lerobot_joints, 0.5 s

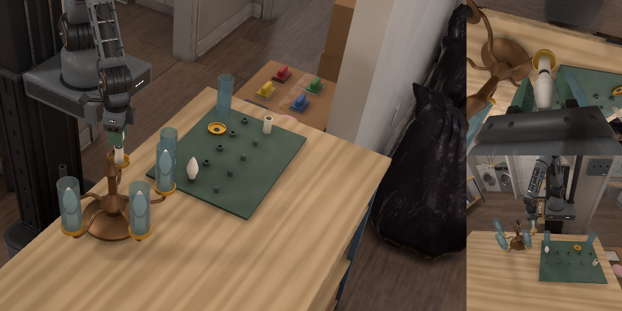R joints 35 15 130 0 36 123, 339 -193 184, 0 0 -100, -38 93 0, 40. Torso joints 588. Base. Camera 1191 -1239 1259, -33 69 -64, 87 49 9
{"j1.pos": 34.6, "j2.pos": 14.7, "j3.pos": 129.8, "j4.pos": 0.0, "j5.pos": 35.5, "j6.pos": 123.4, "grip.pos": 43, "t1.pos": 587.6, "forward.pos": 0.0, "left.pos": 0.0, "turn_left.pos": 0.0}

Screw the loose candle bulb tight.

{"j1.pos": 34.5, "j2.pos": 14.7, "j3.pos": 129.8, "j4.pos": -0.1, "j5.pos": 35.4, "j6.pos": 63.5, "grip.pos": 43, "t1.pos": 587.6, "forward.pos": 0.0, "left.pos": 0.0, "turn_left.pos": 0.0}
